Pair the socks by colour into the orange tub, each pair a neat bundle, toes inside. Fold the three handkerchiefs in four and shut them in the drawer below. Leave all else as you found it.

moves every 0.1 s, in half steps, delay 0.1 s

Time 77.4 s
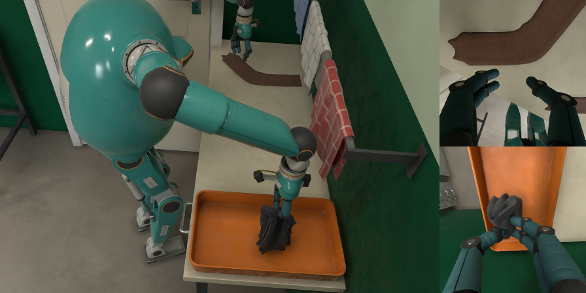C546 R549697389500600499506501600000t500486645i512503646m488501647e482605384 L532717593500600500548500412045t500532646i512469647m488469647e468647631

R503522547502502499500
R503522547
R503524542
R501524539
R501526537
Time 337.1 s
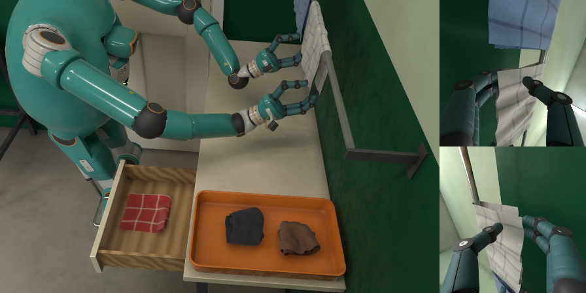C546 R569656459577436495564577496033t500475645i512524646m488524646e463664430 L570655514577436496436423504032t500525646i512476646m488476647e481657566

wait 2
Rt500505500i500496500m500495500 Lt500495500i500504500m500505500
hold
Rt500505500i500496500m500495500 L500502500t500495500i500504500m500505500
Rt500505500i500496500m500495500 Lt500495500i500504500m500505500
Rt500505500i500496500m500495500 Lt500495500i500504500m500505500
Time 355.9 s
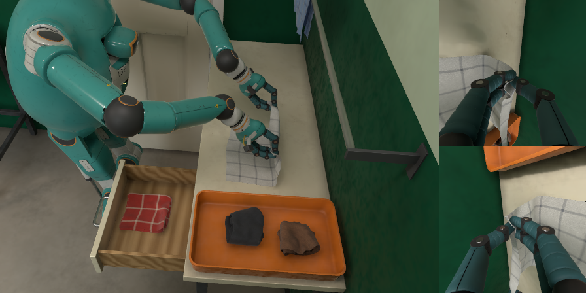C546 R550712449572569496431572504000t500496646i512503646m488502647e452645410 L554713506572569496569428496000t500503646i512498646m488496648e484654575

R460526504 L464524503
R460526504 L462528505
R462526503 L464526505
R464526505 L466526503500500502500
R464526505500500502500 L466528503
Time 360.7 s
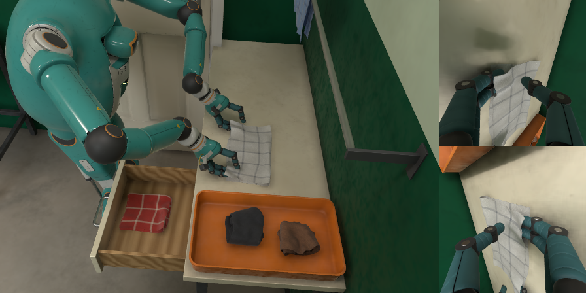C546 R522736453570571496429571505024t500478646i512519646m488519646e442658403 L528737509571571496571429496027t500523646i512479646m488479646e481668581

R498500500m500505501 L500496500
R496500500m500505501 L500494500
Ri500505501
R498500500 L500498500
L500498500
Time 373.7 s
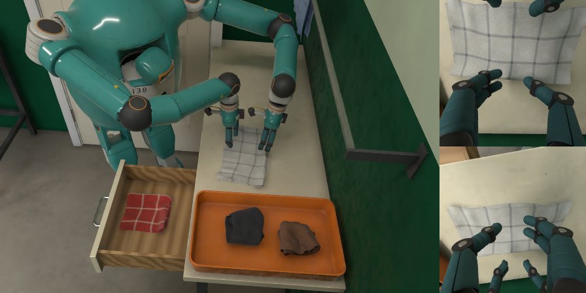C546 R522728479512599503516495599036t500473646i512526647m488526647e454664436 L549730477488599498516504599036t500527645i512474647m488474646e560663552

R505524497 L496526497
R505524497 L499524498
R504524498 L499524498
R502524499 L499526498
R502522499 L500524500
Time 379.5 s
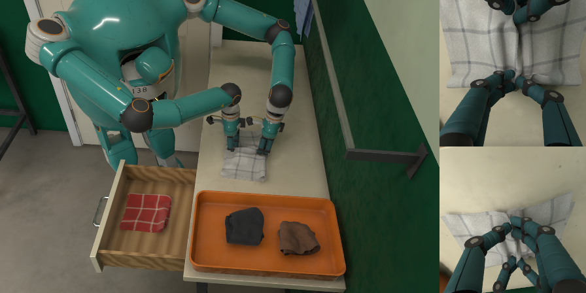C546 R524734478512599502516496599000t500490645i512504646m488505647e454666438 L548736476488599497516504599000t500513645i512496647m488499644e559667552

R500482500 L500484500
R500486500 L500486500
R500490500 L500490500
R500494500 L501494502
R498498501 L501498502
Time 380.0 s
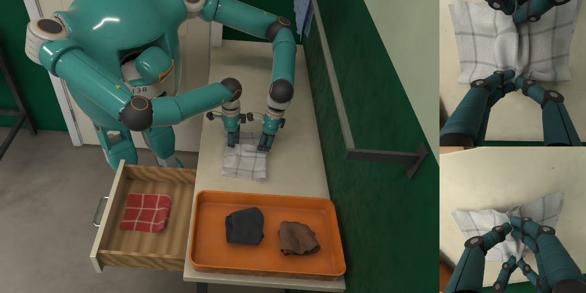C546 R524731478512599502516496599000t500490645i512503646m488504647e454664437 L548733476488599497516504599000t500513645i512496647m488499644e560665552

R498500501
hold
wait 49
R500492500 L502494499
R500486500 L502486499
R499478498 L500476500
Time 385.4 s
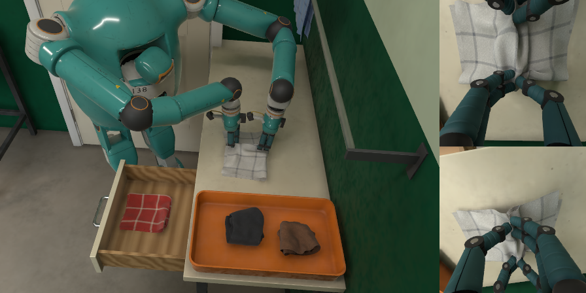C546 R524730478512599503516495599000t500490645i512503646m488504647e454664437 L548731476488599498516504599000t500513645i512496647m488499644e560665552

R499472498 L500472500
R500470500 L500470500
R500470500 L500470500
R500470500 L500470500
R500470500 L500470500
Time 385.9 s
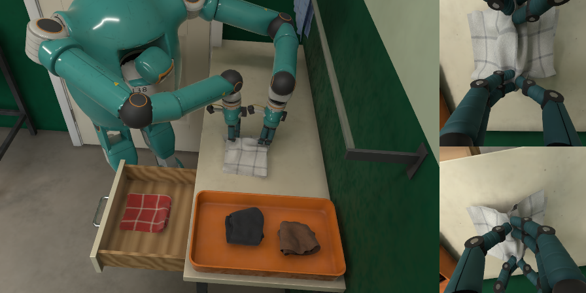C546 R524722478512599503516495599000t500491645i512503646m488504647e455660435 L548723476488599497516505599000t500513645i512496647m488499644e561661552

R498470501 L501470502
R499470498 L500470500
R499470498 L500470500
R500470500 L500470500500498500500
R499470498500498500500 L500470500
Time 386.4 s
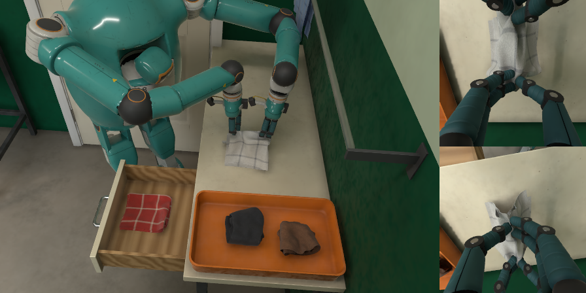C546 R524714478512599503516495599000t500491645i512503646m488504646e455655434 L548716476488599497516505599000t500513645i512496647m488499644e562657552

R498470496 L500472500500498500500
R498470496500498500500 L499472498500498500500
R496472495498496501500 L498470496500496500500
R496472495 L496470497
R496470493500496500500 L496472497500498500500
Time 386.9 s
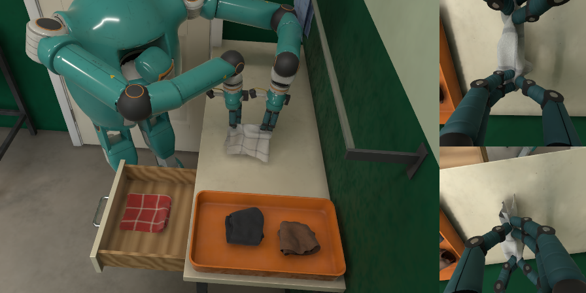C546 R523706477512599502513496599000t500491645i512503646m488504646e455651433 L548707476488599497513505599000t500513645i512496647m488499644e562654552

R496472493 L498474496500498500500
R497478495501498502500 L499476498
R498484496e500484496 L497484499500498500500
R498488496 L497490499500498500500
L500494500
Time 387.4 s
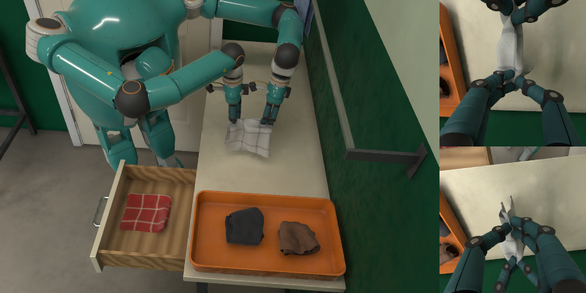C546 R522700476511599503511496599000t500491645i512503646m488504646e455647431 L547702475488599496511505599000t500512645i512496647m488499644e563652551

hold
hold
hold
hold
hold
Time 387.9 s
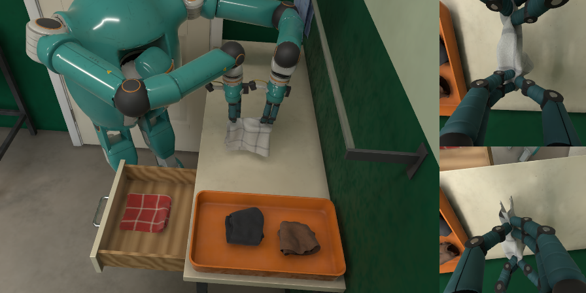C546 R522699476511599503511496599000t500491645i512503646m488504646e455647431 L547701475488599497511505599000t500512645i512496647m488498644e563652551

hold
hold
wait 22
E498500
E481503
E452509
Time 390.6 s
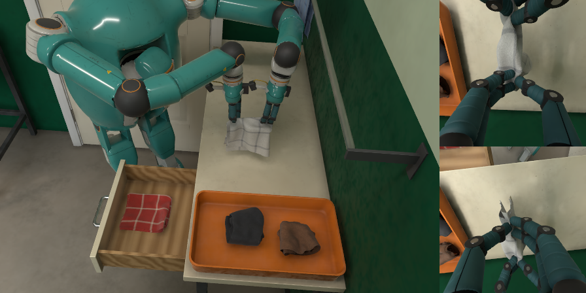C546 R522699476511599503511496599000t500491645i512503646m488504646e455647431 L547701475488599497511505599000t500512645i512496647m488498644e563652551

E420516
E398521
E394521
E410518
E442512
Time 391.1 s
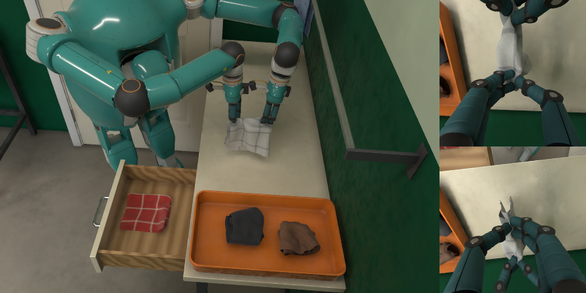C546 R522699476511599503511496599000t500491645i512503646m488504646e455647431 L547701475488599497511505599000t500512645i512496647m488498644e563652551

hold
hold
hold
hold
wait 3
R493494487500498500500 L495494488
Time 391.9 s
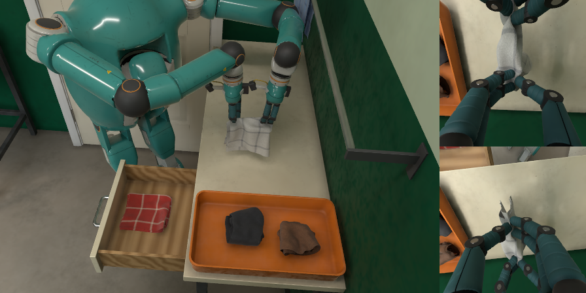C546 R522699476511599503511496599000t500491645i512503646m488504646e455647431 L547701475488599497511505599000t500512645i512496647m488498644e563652551

R489486471 L489486474500498500500
R483480456500498500500 L484480459500496500500
R477476446500496500500 L478476449500496500500
R472476443500496500500 L473476446500496500500
R469478444500496500500 L470478447
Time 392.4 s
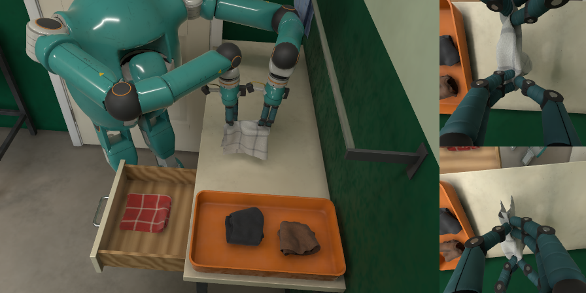C546 R517694464512599503508496600000t500491645i512503646m488504646e447645423 L542696464488599496508505600000t500512645i512496647m488498644e561651538

R467484448500496500500 L468484450500496500500
R464490450 L465488451
R461494451499498502500 L463494452498498499500
R458494452 L460496453
R455496453497500501500 L456496455497500501500
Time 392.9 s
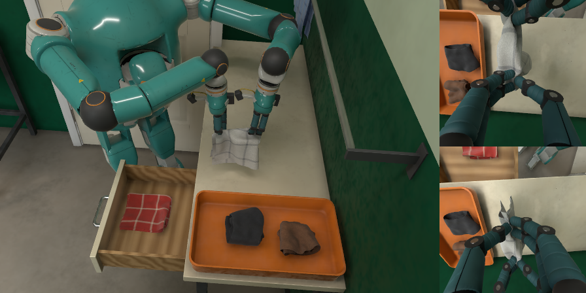C546 R507691450512599503506496600000t500491645i512503646m488504646e435645413 L532693450488599496506505600000t500512645i512496647m488498644e556651523

R453498453 L453496456496500500500
R452498455497500501500 L452498455
R449498456497500501500e444490474 L449498456497500501500
R448498458497500501500 L449498456497500501500
R448498458497500501500 L448498458496500500500
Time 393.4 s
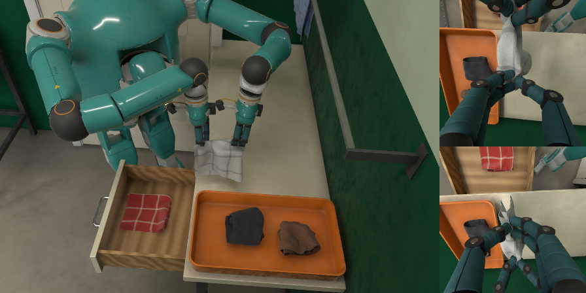C546 R495690438512599500506499600000t500491645i512503646m488504646e420643405 L519692439488599493506508600000t500512645i512496647m488498645e549650510

R448500458496500503500 L448500458496500500500
R448498458495500502500 L450500459496500500500t500480490i500518490
R448502458493500501500 L450502459493500501500
R447506459493500501500 L449504460490500501500
R446508461490500501500 L446508461490500501500m500512494e473500471
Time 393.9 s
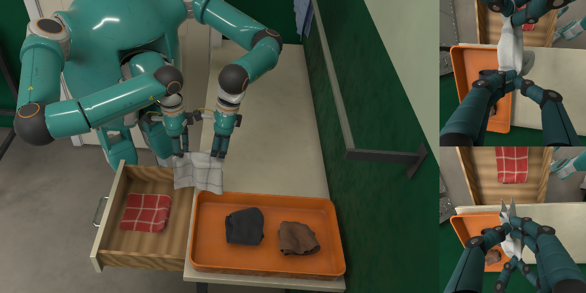C546 R480690426511599496506504600000t500491645i512503646m488504646e403643400 L505692427488599488506512599000t500510644i512499646m488499644e540651500

R444510460490500501500 L447510459491500500500
R444514460490500501500 L445512458488500500500
R444518460490500501500 L444518460488500500500
R446518461490502501500 L448520462490500501500
R449520465490500501500 L450520463490500501500
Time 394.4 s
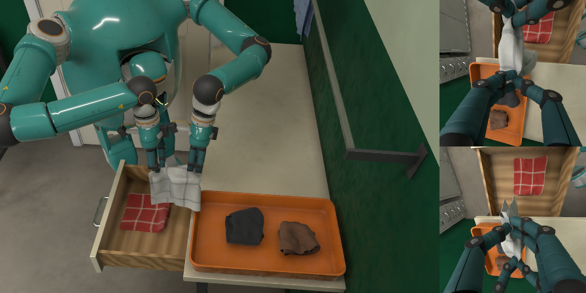C546 R463695414510598485506514599000t500491645i512503646m488504646e386642399 L488696414487597479506522597000t500510644i512499646m488499644e531653491

R453522465490500501500 L453522465488500500500
R457524467490500501500 L458526465488500500500
R462528470487500499500 L463528468486500501500
R465532469484500500500 L466532470481500501500
R470540472478500502500 L470542472478500502500
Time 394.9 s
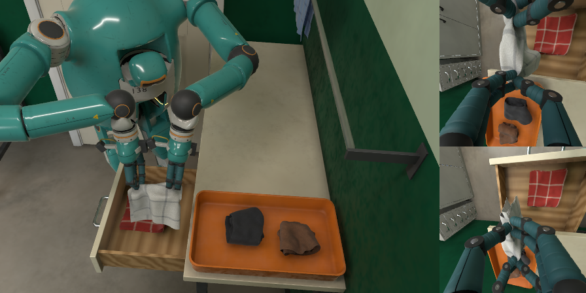C546 R452702404510596474506526596000t500491645i512503646m488504646e374643401 L476704405487593466506535594000t500510644i512499646m488499644e523658487

R472548476476500503500 L473550474476500503500
R476550478477500501500 L479552477477500501500
R481546480481500501500 L483548481479500500500e497534510
R487538486487500499500 L489538487486498501500e500526509
R493526492489500499500 L494526490490500501500e499520506
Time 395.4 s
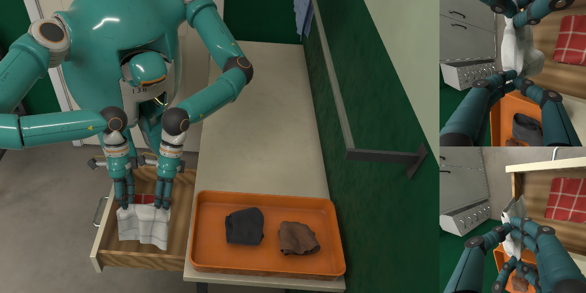C546 R446714398508590457505543590000t500491645i512503646m488504646e371649402 L471716399486586450505551586000t500510644i512499646m488499644e522668489

R495512497 L498514495493500501500
hold
R500500500
hold
hold
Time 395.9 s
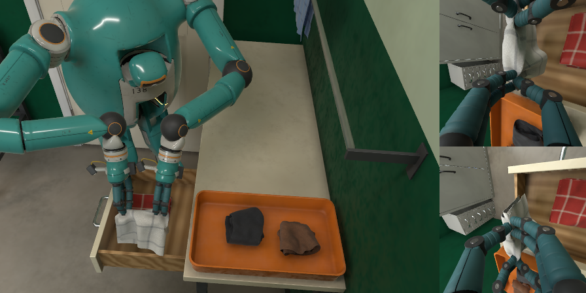C546 R445716397509588454505546589000t500491645i512503646m488504646e370651402 L470718398485584447505554584000t500510644i512499646m488499644e522670490

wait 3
L500500500
hold
R500502500
R498510499499500502500 L500508500
R498518499497500501500 L500518500497500501500
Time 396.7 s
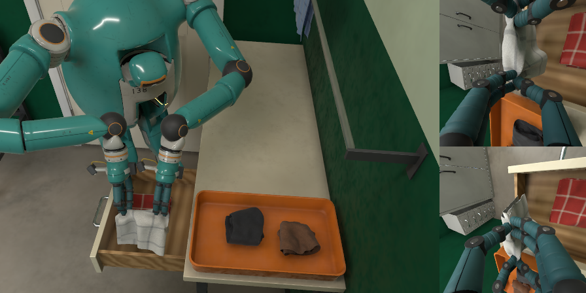C546 R445717397509588453505546589000t500491645i512503646m488504646e371651402 L470719398485584447505554584000t500510644i512499646m488499644e521670490

R501528498496500500500 L502530496496500500500
R502534496494500499500 L503536495496500500500
R501536494493500501500 L502536492493500501500
R501532489493500501500e511514501 L503532490493500501500
R500530484 L502530483496500500500
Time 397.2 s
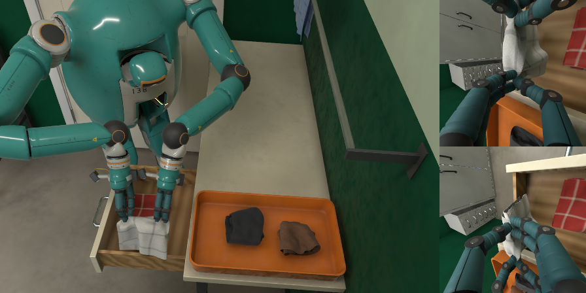C546 R446726396508585449505551586000t500491645i512503646m488504646e373656402 L471728396485581443505558581000t500510644i512499646m488499644e520676492

R501526478496500500500 L501526478494500499500
R498528474493500501500 L500528475493500501500i500515492
R500526470493500501500 L500526470493500501500
R500526470493500501500 L501526469493500501500
R501528473491500500500 L502528471493500501500
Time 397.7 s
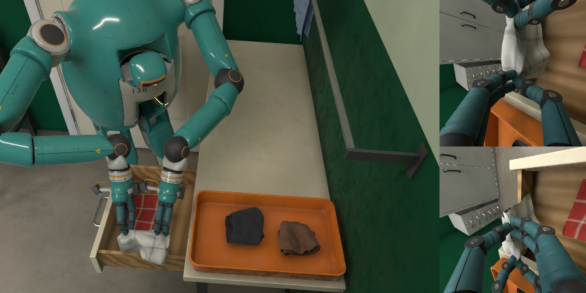C546 R446733388507582444504556583000t500491645i512503646m488504646e374660403 L471735388484577438505563577000t500510644i512499646m488499644e513679490

R500528484491500500500 L502528483491498500500
R500528496494500499500 L503528495491498500500
R502526513496500500500 L502528513495500502500
R502526526496500500500 L503526524496500500500
R500524532496500500500 L503524531496500500500
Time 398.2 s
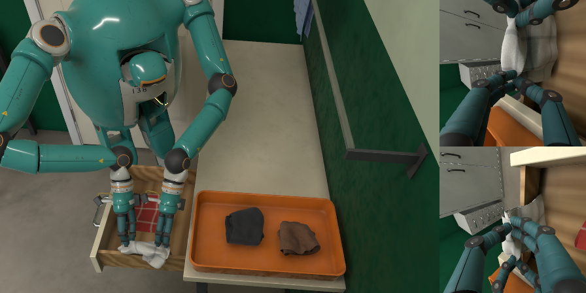C546 R446741388508579439505561579000t500491645i512503646m488504646e376666404 L471743389485573433504568573000t500510644i512499646m488499644e512684493

R500522532 L502522533
R500518534 L502520533e521518523
R497516535 L500518532e520516522
R497516535 L498516533e516518525
R497514535 L500516534e513518526
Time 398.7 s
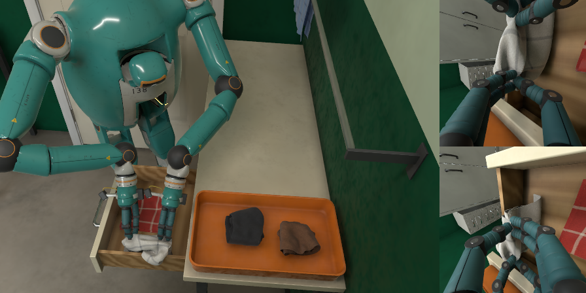C546 R446746397508578438504562579000t500491645i512503646m488504646e378673406 L471747397484572433504569573000t500510644i512499646m488499644e517690500

R495516534 L498518533e511516522
R494516531504500500500 L498518533504500500500
R496518532507500499500 L498518533507500499500
R496518532507502499500 L497518530508500498500
R494518531507500499500 L497518530508500498500
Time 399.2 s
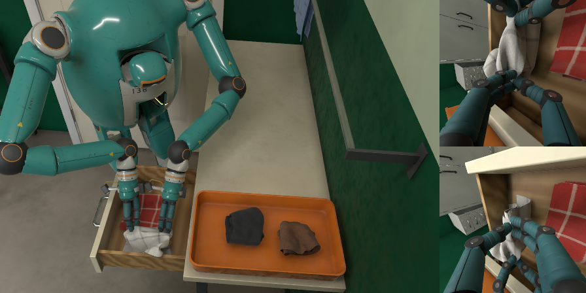C546 R445751407508581441505559581000t500491645i512503646m488504646e379678408 L470753407485575436505566575000t500510644i512499646m488499644e520693505

R494516531509500500500 L497518530509500500500
R493518533512500500500 L496520532512500500500
R493520533514500499500 L494520531514500499500
R492518532517500498500 L494520531517500498500
R493518530517500498500 L494520531517500498500
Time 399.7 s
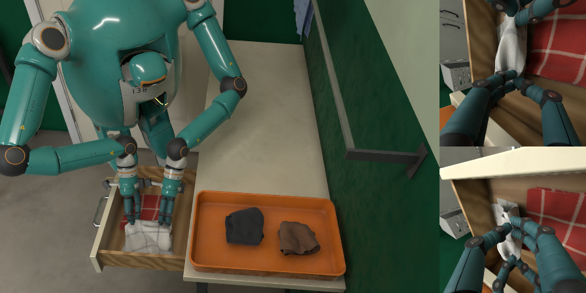C546 R444756416509587451505549587000t500491645i512503646m488504646e378680409 L468758416485582445505556583000t500510644i512499646m488499644e521695507

R492516527516500500500 L494516527517500498500
R493514526518500501500 L494514524519500499500
R493512521519500499500 L496512520519500499500m500512494
R494512519519500499500 L497512519519500499500
R496508516517500498500 L496510516517500498500
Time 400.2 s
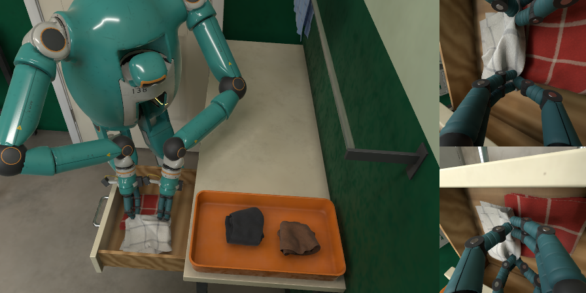C546 R442760422509593465505535593000t500491645i512503646m488504646e375680410 L467762423486590458505543590000t500510644i512499646m488499644e520694505

R496506511514502499500 L498506512514500499500
R495504509512502500500 L498504508512500500500
R497502505507500499500 L500502504507500499500
hold
hold
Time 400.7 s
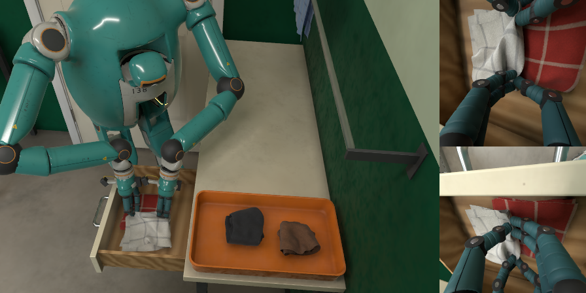C546 R442762425510596474506525597000t500491645i512503646m488504646e373679410 L466763426486593467506534594000t500510644i512499646m488499644e518693503

hold
R498500499502498501500 L503500504503498499500
R497500501503496499500 L502500508503496499500
R496500503504496500500 L505498512503496499500
R495500504504494500500 L506498515504494500500
R496500503504494500500 L506500515504492500500
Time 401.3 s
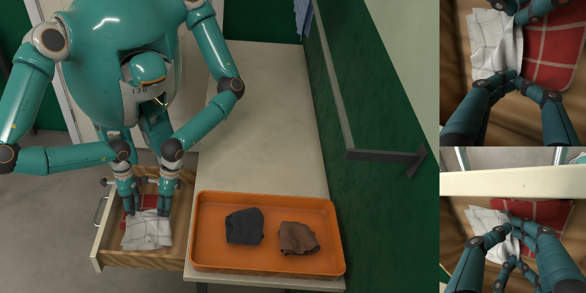C546 R441762426511597477502522597000t500491645i512503646m488504646e372678409 L467763428487594469502531595000t500510644i512499646m488499644e519693504

R495502504504494500500 L507500513505494498500
L506500510e507494499
R496500500502498501500 L508500507503498499500
R496500500 L507500504
hold
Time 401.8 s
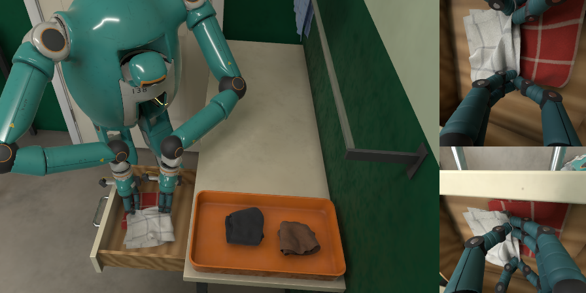C546 R441762427512597480499520598000t500491645i512503646m488504646e372678409 L467763431488595472500528596000t500510644i512499646m488499644e520693504

hold
hold
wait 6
Rt500520489i500486492m500485492 Lt500482491i500514492m500511494
R496500498t500510494i500496496m500495496 L504500500501498498500t500491495i500504496m500502498
R496498498502500501500t500494499i500511500m500510499 Lt500506500i500488500m500487501
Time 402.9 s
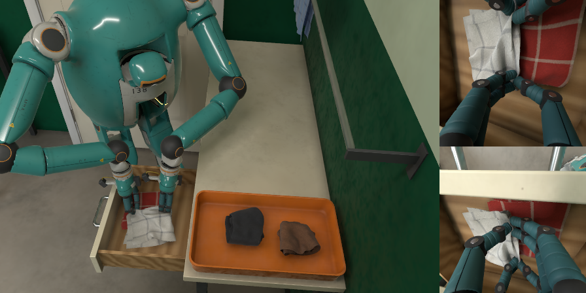C546 R441762427512597481499519598000t500491644i512505645m488506646e372678409 L467763431488595472499528596000t500510644i512497645m488497645e520693504

R498498499t500485501i500518501m500518500 Lt500514501i500479501m500481502
Rt500483502i500519502m500518501 L503498499503500499500t500516502i500479501m500479502
R503498499503500499500i500512501m500512501 Lt500510501i500487501m500488501
R503498499t500496500i500504500m500504500 L496498498i500495500
R502498501502500501500 L496498500502500501500t500500501
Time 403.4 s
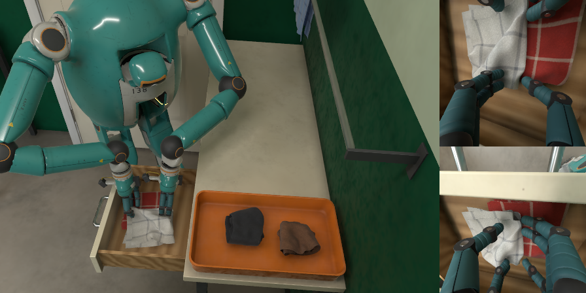C546 R441762427511598483499518598031t500475645i512523647m488523646e372677409 L467763431489596473499527596031t500525645i512477646m488477646e520692504

R502498501t500501500 Lt500499500
hold
R502500501503500499500 L499500502503500499500
hold
R500498500500500500500 L498498499
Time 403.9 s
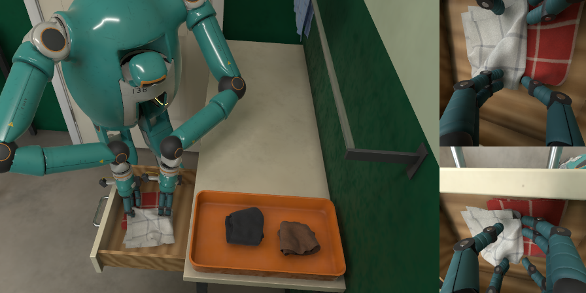C546 R442761428511598484499516599030t500476645i512523647m488523646e372677409 L467762431489596475499525597030t500524645i512477646m488477646e519692503

hold
R500500500
hold
R500500500
R499492502 L501492503
R498480504 L500480504500502500500
R497468505502502501500 L501468503502502501500
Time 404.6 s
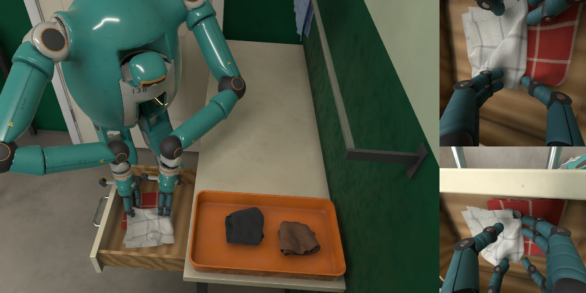C546 R441760428511598484499516599030t500476645i512523647m488523646e371675408 L467761431489596475499525597030t500524645i512477646m488477646e520691503

R499460506503502499500 L501460503503502499500
R499458502503502499500 L502458501503502499500
R498458499504502502500 L502458501504502500500
R501458498504502500500 L501458498
R500458496 L500458496503502499500
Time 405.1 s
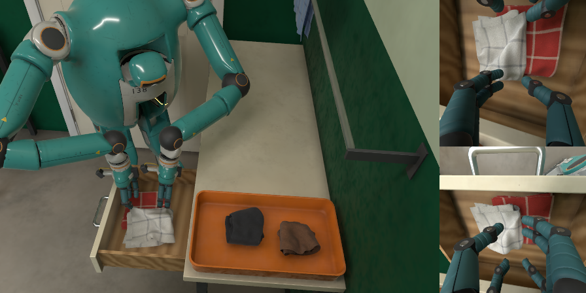C546 R441748429511598487501513599030t500476645i512523647m488523646e370669406 L467749432489597478501523597030t500524645i512477646m488477646e523686501

R500458496504500500500 L503458495504502500500
R501458494 L503458490504502500500
R500464491504502502500 L503464490
R500468491 L503468490503500499500
R501476494503500499500 L505474491
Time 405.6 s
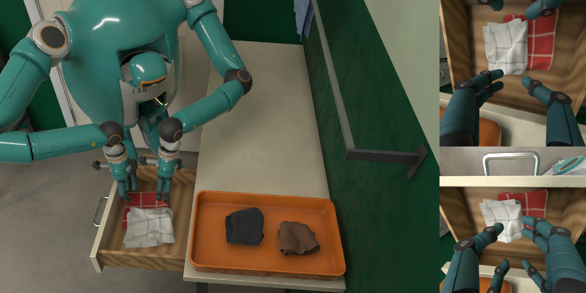C546 R441737427511599489502510599030t500476645i512523647m488523646e369661404 L468738429488597481502519598030t500524645i512477646m488477646e523681497

R500484496 L501484494502500501500e503482490
R502490496 L499492497e501488494
R501496498
hold
hold
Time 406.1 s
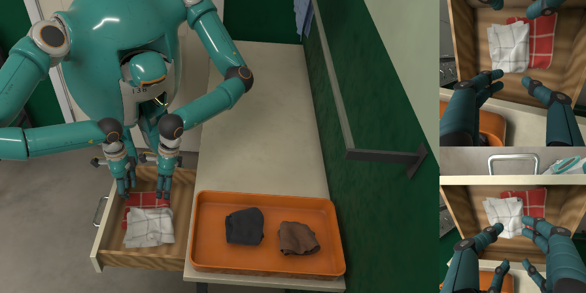C546 R441734426511599490502510600030t500476645i512523647m488523646e368659404 L468736429488598482502519598030t500524645i512477646m488477646e524679496

hold
R505492498497500501500t500499500i500501500m500501500 L506492501502508496500t500501500i500499500m500499500
R510484499496498500500 L510482503502514492500
R515474497494496499500 L516470504501520487500
R519466494491494500500 L519464506502526485500t500501500
R521464495491494500500 L519460506502530483500
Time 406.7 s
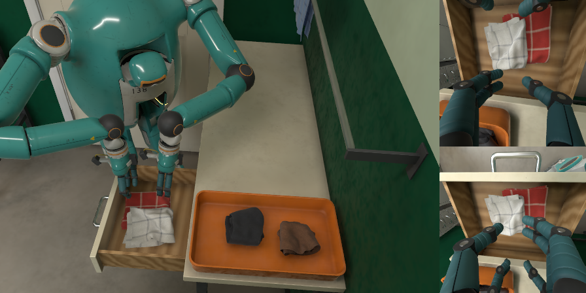C546 R444729425512598485499515599032t500475645i512524647m488524646e371658403 L472730430494599484518517597032t500525645i512476646m488476646e525673494

R521464495491494500500 L519462506502530483500
R522466494491494500500 L521464507502530483500
R522468494489494499500 L521466507503528481500
R520472493489494499500 L519468506503528481500
R518474492491494500500 L519472506502530483500
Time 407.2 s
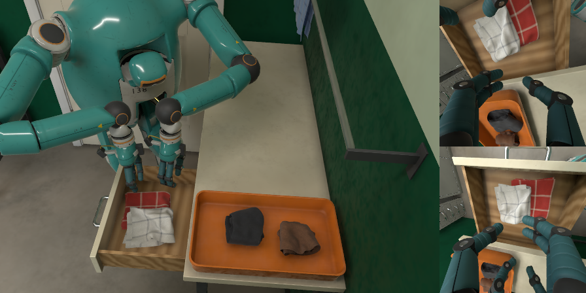C546 R450720424514596477494524597032t500475645i512524647m488524646e377655401 L478720431507599487547509588032t500525645i512476646m488476646e527663491

R519478490492494498500e521484495 L520478504502530483500
R518484492492494498500 L522482505502528483500
R518490492489494499500 L519488506502528483500
R517492489489494499500 L519492506502528483500
R516496488491494500500 L520494504502530483500
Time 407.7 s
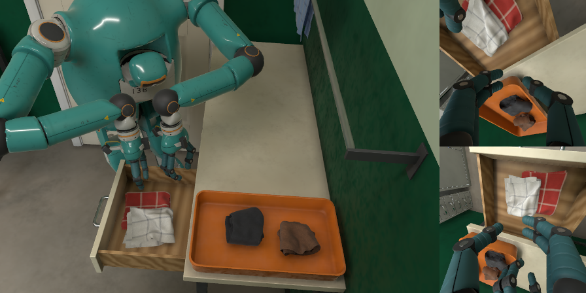C546 R455715421516594470489532594032t500475645i512524647m488524646e382652400 L484715433519597485570497571032t500525645i512476646m488476646e529656491

R517496489491494500500 L522494501502530483500
R517496489491494500500 L521496500502528483500
R516494488489494499500 L521496500502528483500
R516494488490494497500 L522496498502528483500
R517496489490494497500 L523494496502528483500
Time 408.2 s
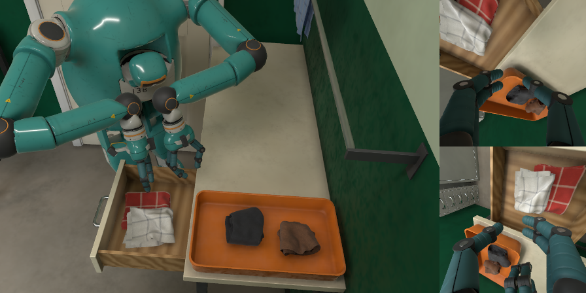C546 R460714418519591462484541590032t500475645i512524647m488524646e386652400 L490714433529594481586483549032t500525645i512476646m488476646e531651491

R516498488491494500500 L523496495502530483500
R517496486491494500500 L524498493502530483500
R517496486491494500500 L524496493502528483500
R517496486489494499500 L525496491502528483500
R517498486490494497500 L525498491502530483500
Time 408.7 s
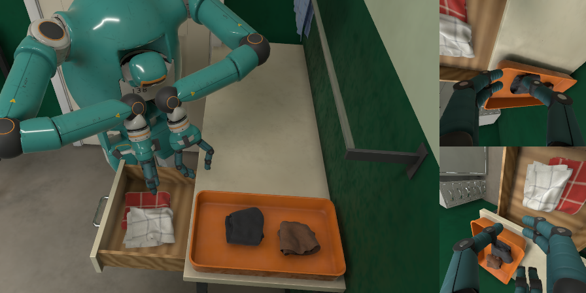C546 R465713414522587455479549585032t500475645i512524647m488524646e390652400 L497713431538589473592468523032t500525645i512476646m488476646e533647492

R515498485492494498500 L526498489502530483500e507476504
R515498485491494500500 L526496487502528483500
R516496484489494499500 L526496487502528483500
R516498484489494499500 L526498487502530483500
R516498484491494500500 L528498486501530482500
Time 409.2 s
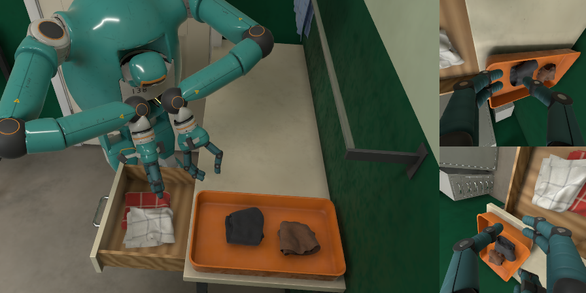C546 R469712410526583450475556579032t500475645i512524647m488524646e392652400 L504712428543584465589454498032t500525645i512476646m488476646e535642493

R516498484492494498500 L528498483501528482500
R516498484490494497500 L528498483502528483500
R514500483489494499500 L528498481502528483500
R515500481491494500500 L529500480502530483500
R515500481491494500500 L529500480502530483500
